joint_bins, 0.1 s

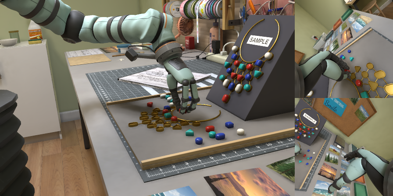R joints 124 34 -89 104 -129 94 -109, 463 56 325, 0 0 -100, 100 0 0, 81, tips 13 -10 103, 18 89 104, 3 90 105. L joints 28 56 -28 103 86 -65 1, 485 249 54, 1 0 -100, -66 75 0, 6, tips 13 -28 105, 18 -45 105, 3 -48 106. Torso joints 231. Camera 485 -395 286, -11 95 -30, 99 10 -7

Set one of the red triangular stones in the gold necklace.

128 128 128 128 128 128 128 255 128 128 128 128 128 128 128 128 128 116 132 131 139 116 133 140 0 128 128 128 128 128 128 128 128 128 128
